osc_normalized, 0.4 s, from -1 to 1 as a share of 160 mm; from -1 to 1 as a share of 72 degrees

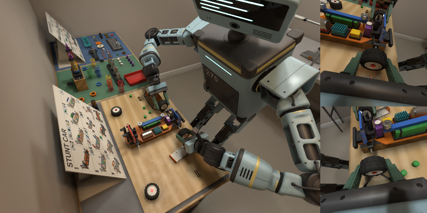R 364 -113 58, 0 76 -65, 100 0 -1, 58. L 367 106 59, 0 -86 -50, -100 0 0, 58. Base. Camera 709 437 742, -35 -59 -73, -88 47 4

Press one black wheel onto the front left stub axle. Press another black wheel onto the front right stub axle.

[0.003, 0.056, 0.006, -0.008, -0.001, -0.003, 0.12, -0.003, -0.026, -0.005, 0.000, 0.000, 0.000, 0.12, 0.000, 0.000, 0.000]
